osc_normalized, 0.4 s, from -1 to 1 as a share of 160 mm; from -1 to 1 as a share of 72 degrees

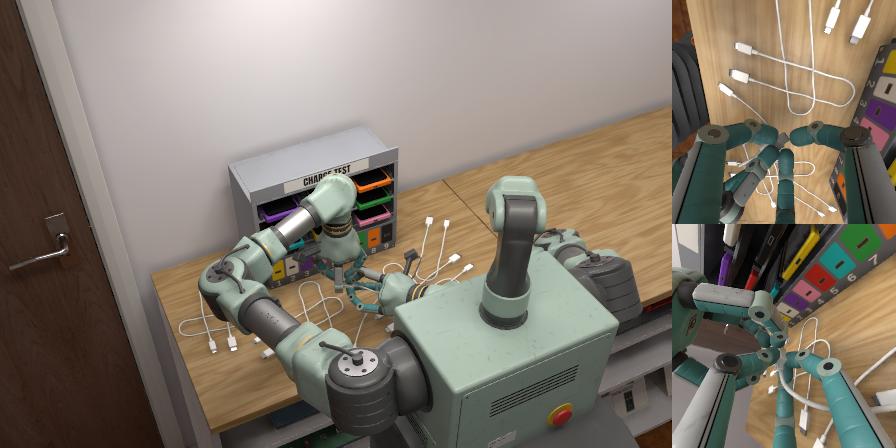R 473 30 100, 80 53 -27, -22 -15 -96, 2, tips 0 -13 145, 4 5 144, -5 5 144. L 493 51 106, -1 0 -100, 82 57 -1, 19, tips 0 16 132, 15 -7 133, -18 -8 135. Base. Camera -544 495 1253, 69 -30 -66, -42 -91 -3

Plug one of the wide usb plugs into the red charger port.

[0.249, -0.080, -0.129, 0.025, -0.063, -0.248, 0.36, 0.000, 0.000, 0.000, 0.000, 0.000, 0.000, 0.000, 0.000, 0.000, 0.084, 0.315, 0.005, 0.002, -0.001, 0.256, 0.34, 0.000, 0.090, 0.012, 0.069, -0.051, 0.001, -0.073, -0.051, 0.001, 0.000, 0.000, 0.000]
